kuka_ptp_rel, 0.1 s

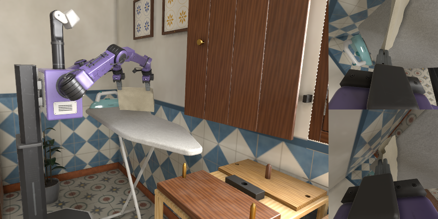R joints 129 -9 39 54 1 -62 89, 648 85 303, 29 37 -88, -56 -69 -47, 2. L joints 114 45 86 114 -41 -140 78, 487 211 302, 28 37 -89, -55 -69 -46, 3. Torso joints 704. Base. Camera -161 -1411 476, 53 83 -19, 85 -53 2

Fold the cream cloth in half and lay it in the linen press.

R: PTP_REL {A1 -0.55, A2 -0.12, A3 -0.04, A4 -0.76, A5 0.09, A6 -0.40, A7 -0.09}
R: GRIP(0.0)
L: PTP_REL {A1 -0.37, A2 -0.09, A3 0.11, A4 -0.39, A5 -0.32, A6 0.06, A7 -0.34}
L: GRIP(0.0)
SET_base({forward -21.2, left 0.3, turn_left -1.84})
